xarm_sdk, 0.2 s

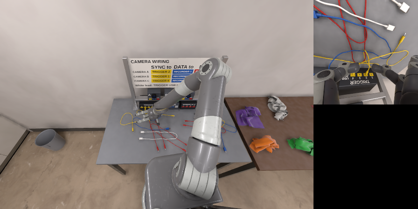R 573 115 102, 32 24 -91, -14 97 21, 30, tips 0 -28 158, 30 123 159, 0 25 160, -30 125 157. Base. Camera 15 147 988, 61 -9 -79, -14 -99 0
arm.set_servo_cartesian([572.9, 115.3, 102.1, 167.2, 20.3, -176.3])
arm.set_gripper_position(166)
arm.move_thumb(0.0, -27.9, 157.6)
arm.move_index(30.3, 122.6, 159.0)
arm.move_middle(0.0, 25.2, 159.8)
arm.move_ring(-30.3, 125.1, 156.5)
base.move(0.0, 0.0, 0.0)

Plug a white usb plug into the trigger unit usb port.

arm.set_servo_cartesian([558.6, 125.4, 106.7, 169.7, 17.6, -168.5])
arm.move_thumb(0.0, -26.9, 157.6)
arm.move_index(30.3, 125.6, 155.9)
arm.move_middle(0.0, 25.4, 159.7)
arm.move_ring(-30.3, 125.5, 156.1)
base.move(0.2, 0.0, 0.0)
